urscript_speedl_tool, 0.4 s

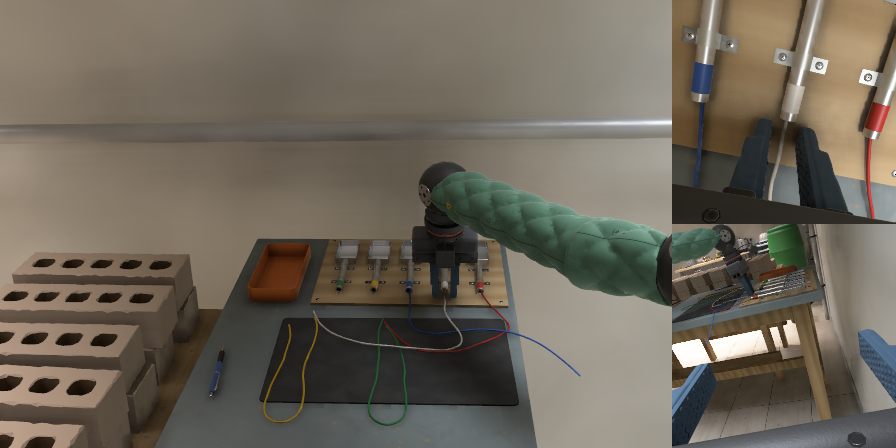R 844 613 1469, -100 7 2, 2 3 100, 110. L 161 701 1338, 2 99 16, 99 0 -12, 21. Camera 1544, -2 39 92, 100 5 0

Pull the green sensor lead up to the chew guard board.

speedl(in_tool([0.000, 0.000, 0.000, 0.00, 0.00, 0.00]), a=5) # right
rq_move(0) # right
speedl(in_tool([-0.013, 0.002, -0.025, -0.01, 0.07, -0.02]), a=5) # left
rq_move(145) # left
